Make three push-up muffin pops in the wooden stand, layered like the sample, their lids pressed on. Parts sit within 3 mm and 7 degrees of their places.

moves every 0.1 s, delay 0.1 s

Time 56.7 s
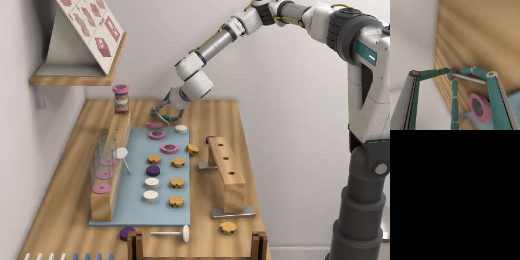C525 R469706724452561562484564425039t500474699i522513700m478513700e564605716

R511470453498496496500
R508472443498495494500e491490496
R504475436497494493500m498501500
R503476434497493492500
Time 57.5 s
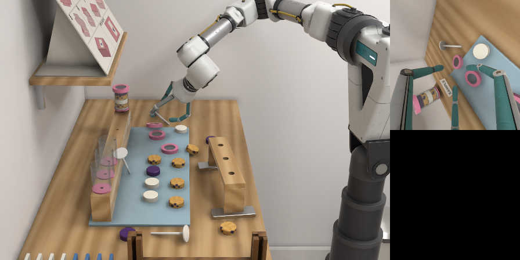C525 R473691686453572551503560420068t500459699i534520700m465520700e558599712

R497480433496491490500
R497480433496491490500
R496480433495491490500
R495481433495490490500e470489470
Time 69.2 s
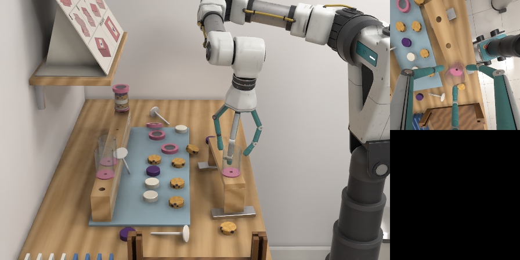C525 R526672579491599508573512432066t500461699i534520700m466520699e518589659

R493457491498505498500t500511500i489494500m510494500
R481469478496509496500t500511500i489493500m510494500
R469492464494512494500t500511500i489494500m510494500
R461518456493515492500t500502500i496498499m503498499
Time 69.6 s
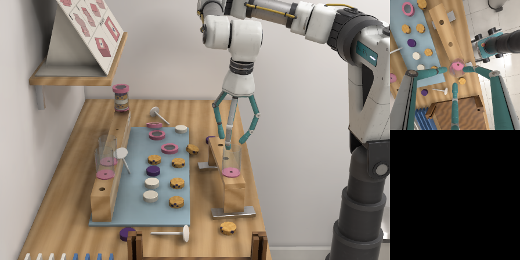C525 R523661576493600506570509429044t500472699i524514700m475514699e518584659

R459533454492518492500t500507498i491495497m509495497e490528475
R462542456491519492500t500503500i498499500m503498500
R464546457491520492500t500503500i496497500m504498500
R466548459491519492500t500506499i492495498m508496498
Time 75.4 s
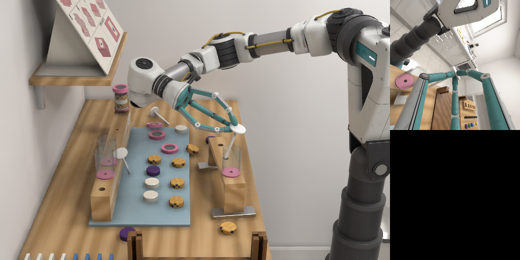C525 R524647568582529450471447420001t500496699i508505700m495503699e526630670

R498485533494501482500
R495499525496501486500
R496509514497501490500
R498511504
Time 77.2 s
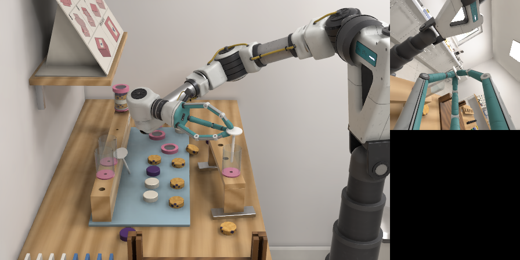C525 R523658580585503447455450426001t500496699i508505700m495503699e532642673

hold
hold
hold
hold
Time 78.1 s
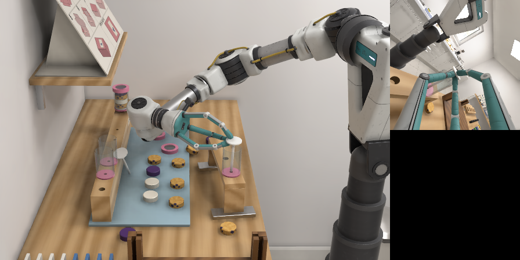C525 R523664581585504447456450426001t500496699i508505700m495503699e533644672

Rt500499500i501500500m499500500
Rt500498500i501500500m499501500
Rt500498500i501500500m498501500
Rt500498500i502501500m498501500
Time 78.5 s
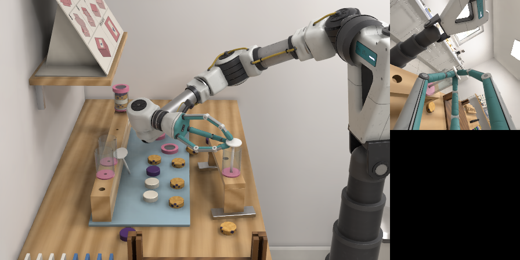C525 R523665581585504447456450426004t500494699i510506700m494504700e533644672

Rt500494500i504502500m496502500
Rm496502500
Rt500496500i501500499
Ri498499499
Rm498500500
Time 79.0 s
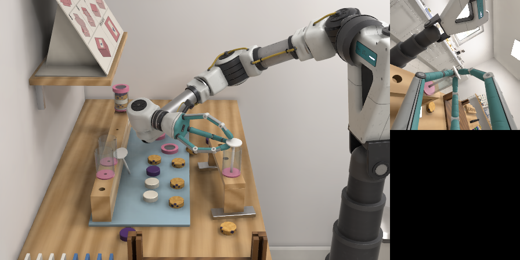C525 R523665581585504447456450426014t500488699i514508700m490506699e533644672

Ri498499500m498500500
hold
hold
R496498502t500495500i504502500m494502500
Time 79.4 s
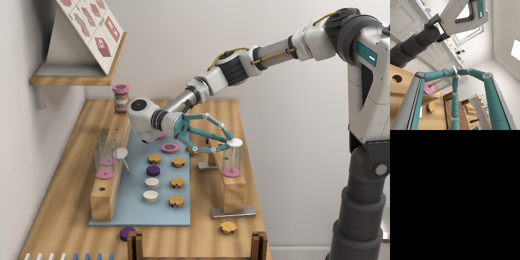C525 R523665581585504447456450426013t500487699i511507699m489507699e533644672

R491498506m493503500
R487498508501499501500
R487497509502499503500m499501500
R493492508503497508500m502499500
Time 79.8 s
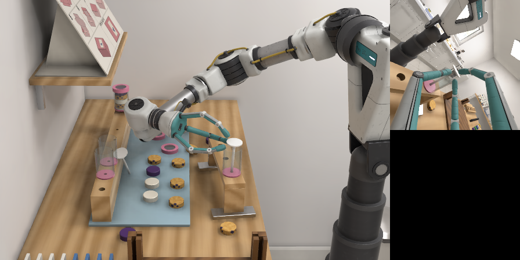C525 R520665582585504447456450425023t500483699i515509699m483510699e532643671

R501486506505496515500
R509479502508493524500
R515474498510491531500
R517471493512489536500
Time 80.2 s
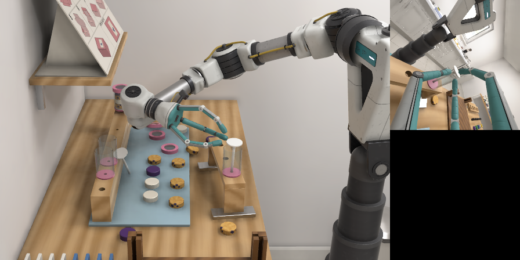C525 R519662585585519451466449421022t500482699i515509699m484509699e530637673

R518471490512489538500
R517472488513489538500
R516473487513489538500
R515474485513489538500
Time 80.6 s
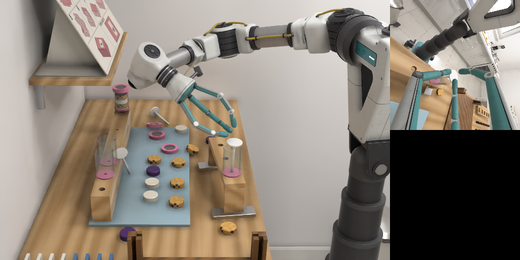C525 R524656584574559467499453412022t500482699i515509699m485509699e526621677

R515478483512488538500
R516487482512488538500
R515499483512489538500
R513511486512490537500e490463477
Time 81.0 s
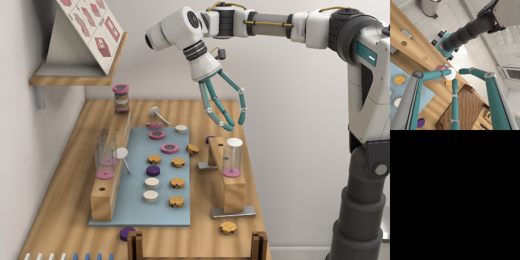C525 R526651580548586484525469408022t500482699i515509699m485509699e522604672

R510518490511490534500
R508518495509492527500
R505515498506494519500
R503509499
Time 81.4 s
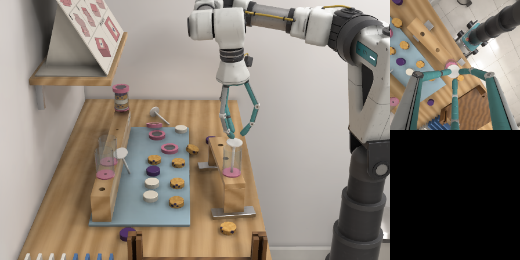C525 R527656577509600501543497410022t500482699i515509699m485509699e519593663

hold
hold
hold
hold
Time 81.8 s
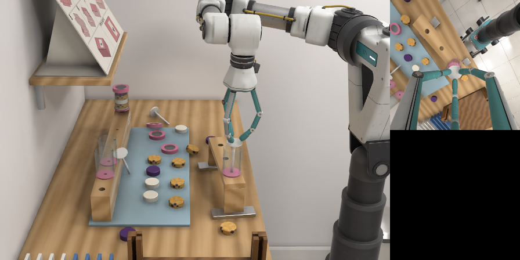C525 R527659577497600505547506412022t500482699i515509699m485509699e518592661

hold
R501502500
R501505500
R500506501499500500500
R499503502498500499500
R498502503497500498500
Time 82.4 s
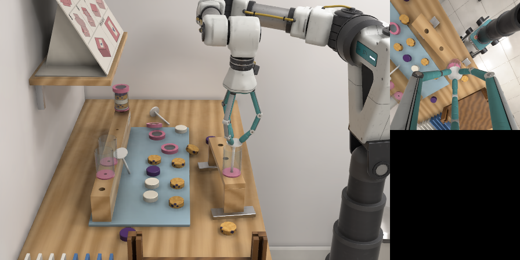C525 R527661578497600504547505412022t500483699i515509699m485509699e518593662

R498502504496500497500
R498505503
R500509501
R501512500i499499500m501500500
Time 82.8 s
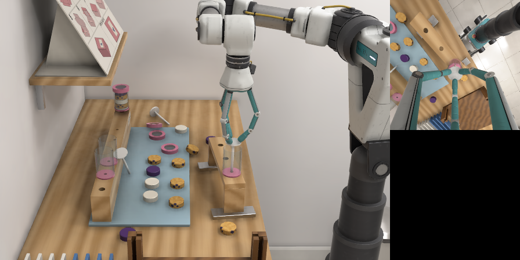C525 R526661579500600500547500412022t500483699i515509699m485509699e519595666

R501513499t500506498i492495497m509495497
Rt500512496i484491494m516491494
R501507499t500516495i481489492m519489492
Rt500492504i508505504m492505504
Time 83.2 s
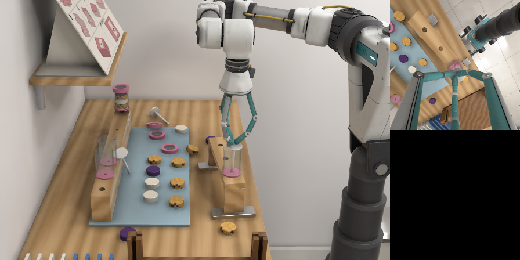C525 R526664579500600500547500412000t500493695i505503695m495503695e520596667

Rt500486506
Rt500484506i510506504m490506504
Rt500489504i505503502m494503502
Ri504503501m496503501
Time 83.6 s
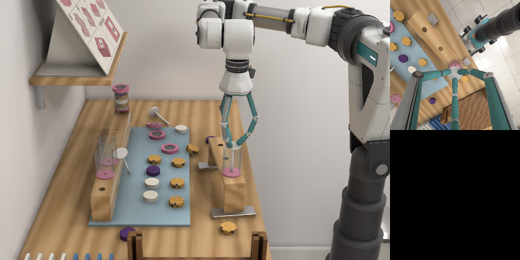C525 R526664579499600500547500412019t500482700i513507699m487507699e520596666

Rm496503501
Rt500497501i504503501
Rt500499500i503503501
R501505499
R501508499t500501500m498502501
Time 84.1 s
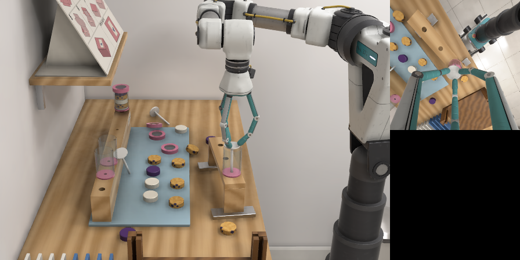C525 R526664579500600500547500412025t500478701i515509699m485509699e520597666

R501511500t500501500
R502513500t500501500m498501501
R502512500t500502500
Rt500502500i502500502
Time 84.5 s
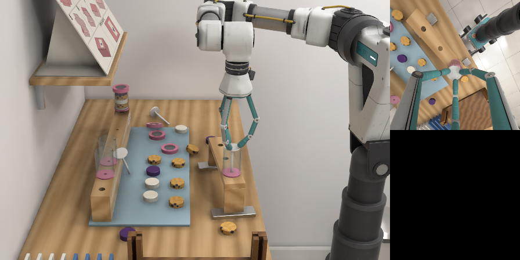C525 R526665579500600500547500412025t500480700i515510699m485510699e520597667

Rm498499501
Rt500501499m499499501
Ri503500501m498499501
hold
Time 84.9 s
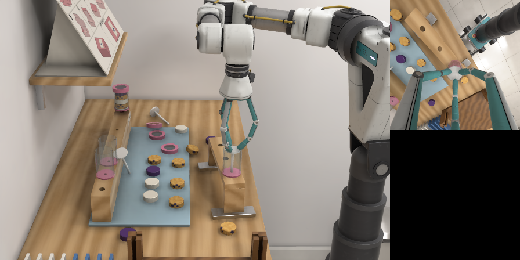C525 R526667579500600500547500412023t500482700i514509699m485509699e520598667

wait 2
Ri504501502
R501502499t500500501
R501497498500500499500m498500502
R503489495498499499500
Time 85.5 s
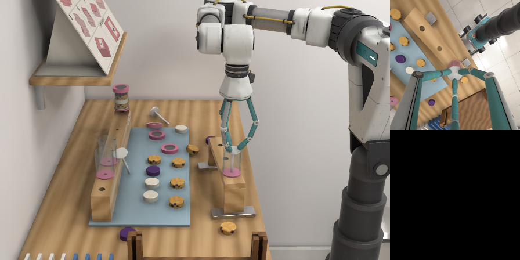C525 R526667579500600500547500412021t500483700i514508699m485508699e520598667

R510478484493498496500i504501501
R519470471487497493500i501500500
R526469461482495489500i498500499m501500499
R528474457480495488500
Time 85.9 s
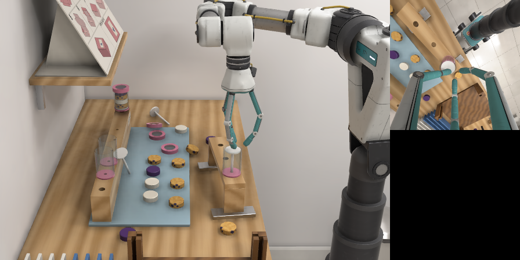C525 R530660573505599491548489413025t500482700i518509701m483509701e520598667

R523484463483496490500m502500499
R517493473488497494500t500500499i499499499
R510499484
hold
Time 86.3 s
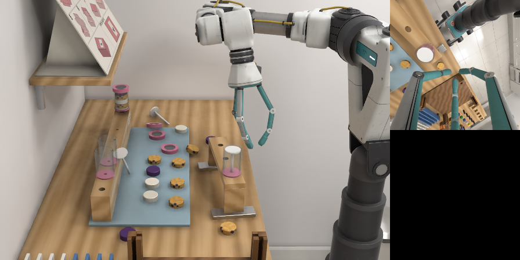C525 R538655560516595474550469419022t500483700i516509700m485509700e519602666

R503500497
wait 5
R501500499
hold
hold
Rt500495500i505503500m495503499
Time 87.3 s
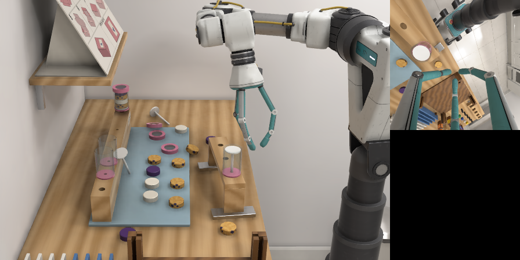C525 R538655559517595472550468420022t500482699i515508699m485509700e519604665

Rt500489500i510506500m490506499
R502500499t500484500i513508500m486508499
Rt500483500i515509500m485509500
Rt500483500i515509500m485509500
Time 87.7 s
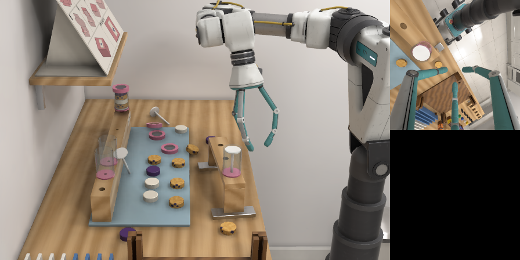C525 R538655559517595472550468420049t500469699i526515699m474515699e519604665

Rt500483500i515509500m485509500
R501499499t500483500i515509500m484509500
Rt500483500i515509500m484509500
Rt500483500i516509500m484509500
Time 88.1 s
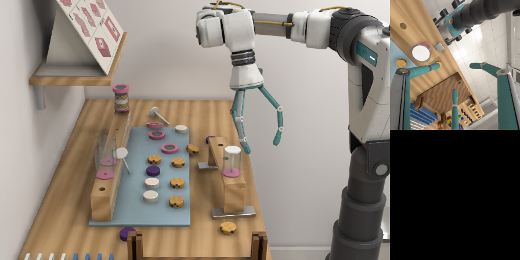C525 R539656559517595472550468420093t500446699i545526700m454527699e519604665

Rt500483500i516509500m485509500
Rt500483500i515509500m485509500
Rt500483500i515509500m485509500
Rt500483500i515509500m485508500
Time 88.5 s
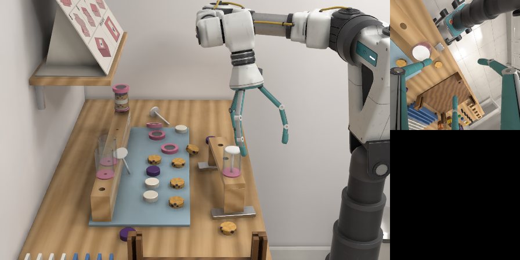C525 R538655559517595472550468420139t500424699i566538700m434538700e519604665

Rt500484500i515508500m485508500
Rt500489500i510506500m490506500
hold
R501500499
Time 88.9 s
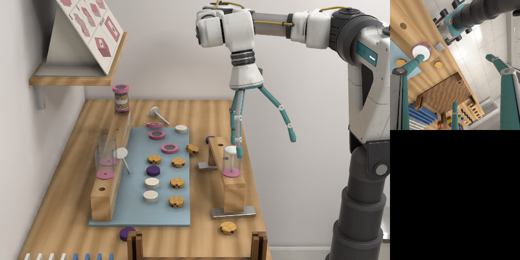C525 R538655559517595472550468420175t500404699i583548700m417548699e519604665

R501505500
R501511500
R502518500
R502523500
R502525500
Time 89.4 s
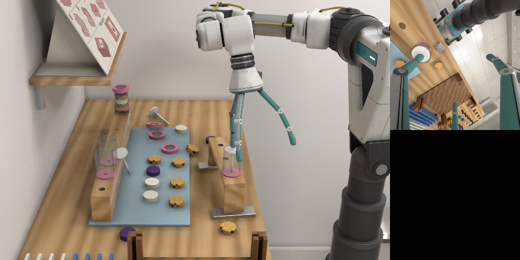C525 R538659559517595472550468420175t500404699i583548700m417548699e519605666

R501528499
R501531499
R501532499
R501532499e506518510
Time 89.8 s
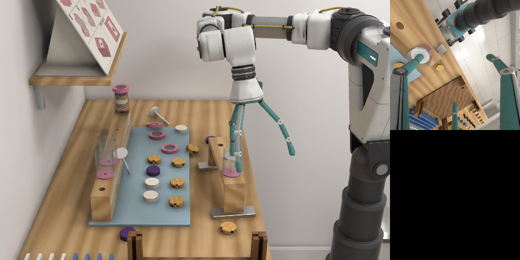C525 R538666560515596475551470419175t500404699i583548700m417548699e519608665

R501532499
R501530499
R501526499
R501519500
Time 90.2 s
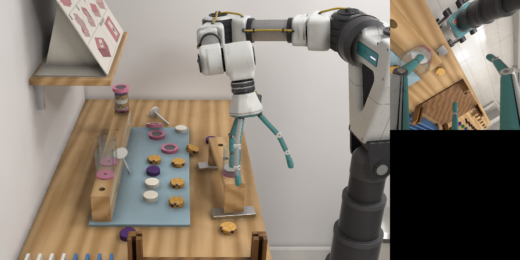C525 R538675560515596475551471419175t500404699i583548700m417548699e520612665

hold
Rt500498500
Rt500497500
hold
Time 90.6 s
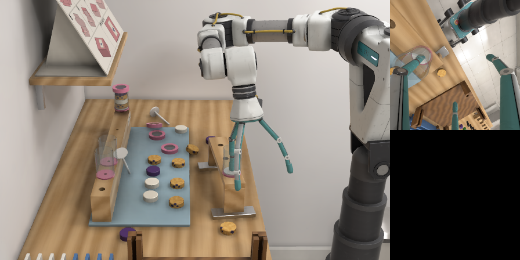C525 R538678560513596477551473419175t500406700i583548700m417548699e519613664

Rt500496499
Rt500495499
R501510500494500495500
Rt500494498
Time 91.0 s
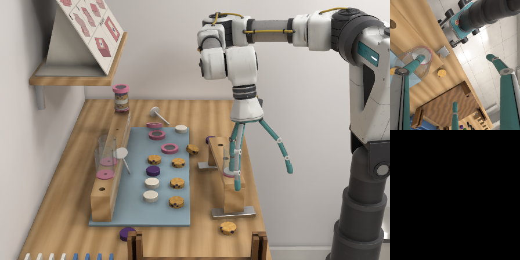C525 R538678560513597477551474418175t500406700i583548700m417548699e519612664

R501510500
R501507500
R501500500t500494498
R501487500t500493498
R501470500
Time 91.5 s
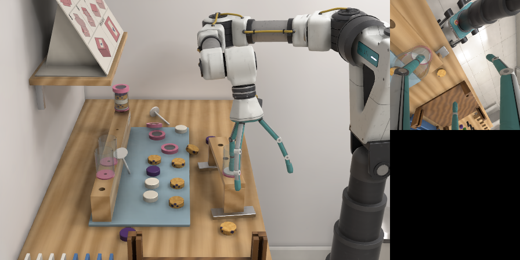C525 R538677560514596477551473419175t500403700i583548700m417548699e519613664

R502457500t500499500
R503456499t500504501
R503463498t500510501i496497500m504497500
R502468498t500514501i491494500m509494500
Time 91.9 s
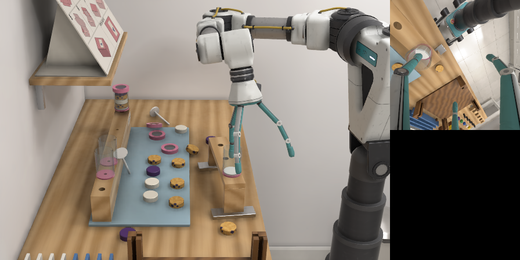C525 R538665560517595473550468420175t500402699i583548700m417548700e520609667

R499474499501500500500t500512500i491494500m510494500
R495482500t500512500i491495500m510495500
R489490501502500501500t500511500i491495500m510495500
R482495502504500502500t500512500i491495500m510494500
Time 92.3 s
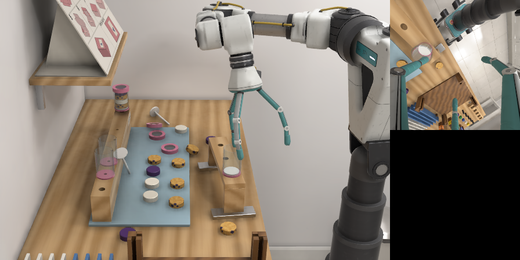C525 R537657560517595473550468420150t500419700i571541700m430541700e519604666

R475497503506500504500t500511500i491495500m510494500
R470499504508500505500t500511500i491495500m510494500
R466499504508500506500t500511500i491495500m510494500
R465500505509500506500t500511500i491495500m510494500
